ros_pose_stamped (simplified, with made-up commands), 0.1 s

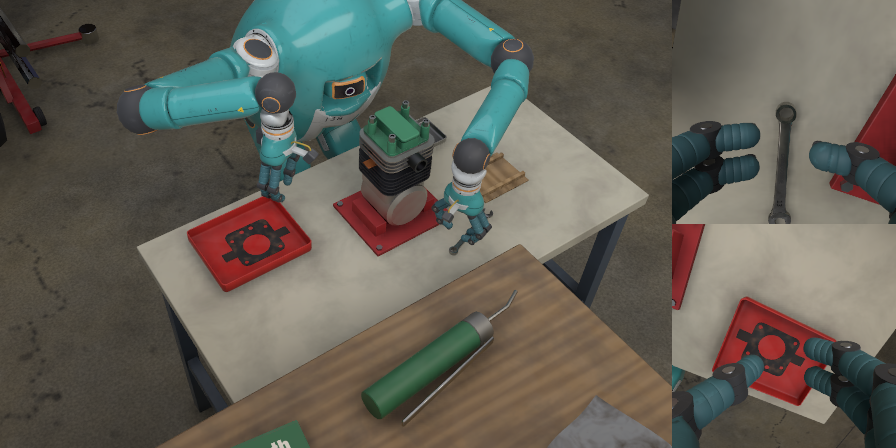R 413 -353 275, 0 -1 -100, 48 -88 1, 28, tips 0 -23 145, 12 22 147, -12 22 147. L 581 -9 69, 0 -1 -100, -95 -31 0, 31, tips 0 25 130, 12 -23 131, -12 -23 131. Base. Camera 1367 -857 1374, -55 37 -75, 56 83 -1
right_pose: {position: {x: 0.4134, y: -0.3531, z: 0.2747}, orientation: {x: 0.969, y: 0.246, z: -0.004, w: 0.006}}
right_gripper: {position: 0.0280}
right_thumb: {thumb_x: 0.0000, thumb_y: -0.0232, thumb_z: 0.1455}
right_index: {index_x: 0.0115, index_y: 0.0219, index_z: 0.1466}
right_middle: {middle_x: -0.0115, middle_y: 0.0220, middle_z: 0.1468}
left_pose: {position: {x: 0.5806, y: -0.0090, z: 0.0691}, orientation: {x: 0.810, y: -0.586, z: 0.002, w: 0.002}}
left_gripper: {position: 0.0305}
left_thumb: {thumb_x: 0.0000, thumb_y: 0.0247, thumb_z: 0.1300}
left_index: {index_x: 0.0115, index_y: -0.0227, index_z: 0.1307}
left_middle: {middle_x: -0.0115, middle_y: -0.0231, middle_z: 0.1305}
base: {forward: 0.0000, left: 0.0000, turn_left: 0.000}

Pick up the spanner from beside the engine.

right_pose: {position: {x: 0.4131, y: -0.3530, z: 0.2748}, orientation: {x: 0.969, y: 0.246, z: -0.004, w: 0.006}}
right_gripper: {position: 0.0276}
right_thumb: {thumb_x: 0.0000, thumb_y: -0.0227, thumb_z: 0.1454}
right_index: {index_x: 0.0115, index_y: 0.0214, index_z: 0.1467}
right_middle: {middle_x: -0.0115, middle_y: 0.0221, middle_z: 0.1468}
left_pose: {position: {x: 0.5794, y: -0.0098, z: 0.0577}, orientation: {x: 0.811, y: -0.585, z: 0.003, w: 0.002}}
left_gripper: {position: 0.0304}
left_thumb: {thumb_x: 0.0000, thumb_y: 0.0246, thumb_z: 0.1300}
left_index: {index_x: 0.0115, index_y: -0.0238, index_z: 0.1306}
left_middle: {middle_x: -0.0115, middle_y: -0.0226, middle_z: 0.1306}
base: {forward: 0.0000, left: -0.0002, turn_left: -0.001}
